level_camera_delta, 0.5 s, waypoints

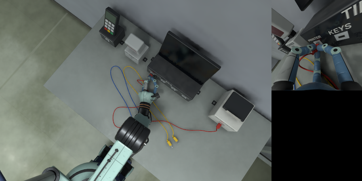R 59 1154 267, 20 16 97, 36 91 -22, 6, tips 0 -11 146, 7 5 144, -10 8 146. Base. Camera 1199, -2 99 17, 100 2 0

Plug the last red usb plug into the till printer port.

R501501505503500505494t500515492i487492491m516489489 B500500500
